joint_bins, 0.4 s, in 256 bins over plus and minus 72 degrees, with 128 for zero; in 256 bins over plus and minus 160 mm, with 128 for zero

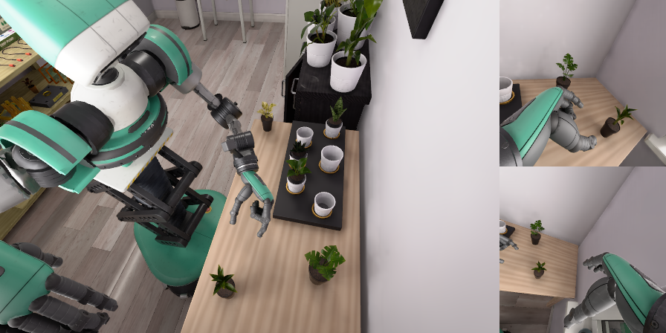R joints 78 109 -25 121 -72 85 -147, 372 -380 363, 2 14 -99, 99 -15 0, 96, tips 15 -12 123, 21 106 124, 4 106 125, -13 107 122, -28 104 102. L joints 38 18 -43 115 33 -54 72, 490 -122 126, -6 -85 -53, -100 7 -1, 40, tips 15 -9 124, 15 -85 126, 6 -43 74, -10 -40 66, -21 -39 60. Torso joints 186. Camera 645 -356 723, -30 54 -79, 91 40 -7

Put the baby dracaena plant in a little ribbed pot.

128 128 128 128 128 128 128 255 128 128 128 128 128 128 128 128 128 128 128 128 128 128 128 133 116 114 108 116 141 135 109 128 128 128 128 128 128 128 128 128 128 128 128 128 128 128 129
